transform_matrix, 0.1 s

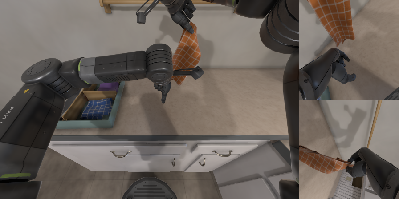R 572 -162 356, -6 -76 -65, 100 -8 0, 0, tips 13 41 123, 19 53 125, 7 45 62, -10 43 56, -22 42 51. L 434 -68 128, -2 -3 -100, -97 23 1, 31, tips 15 -15 124, 15 -79 125, 7 -44 74, -10 -40 66, -22 -39 59. Base. Head 0 42. Camera 92 0 434, 72 0 -69, 0 -100 0
right matrix: 0.050 0.997 -0.062 0.572 0.644 -0.079 -0.761 -0.162 -0.764 -0.002 -0.646 0.356; gripper: 0.000; thumb: 0.013 0.041 0.123; index: 0.019 0.053 0.125; middle: 0.007 0.045 0.062; ring: -0.010 0.043 0.056; little: -0.022 0.042 0.051
left matrix: -0.226 -0.974 -0.016 0.434 -0.974 0.226 -0.034 -0.068 0.037 0.008 -0.999 0.128; gripper: 0.031; thumb: 0.015 -0.015 0.124; index: 0.015 -0.079 0.125; middle: 0.007 -0.044 0.074; ring: -0.010 -0.040 0.066; little: -0.022 -0.039 0.059
base: 0.000 0.000 0.000
head: 0.001 0.733

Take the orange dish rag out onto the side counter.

right matrix: 0.050 0.997 -0.062 0.572 0.644 -0.080 -0.761 -0.162 -0.763 -0.002 -0.646 0.356; thumb: 0.016 0.054 0.118; index: 0.019 0.040 0.119; middle: 0.006 0.045 0.063; little: -0.021 0.041 0.051
left matrix: -0.147 -0.989 -0.027 0.437 -0.978 0.150 -0.149 -0.061 0.151 0.005 -0.989 0.127; ring: -0.009 -0.040 0.066; little: -0.021 -0.039 0.059
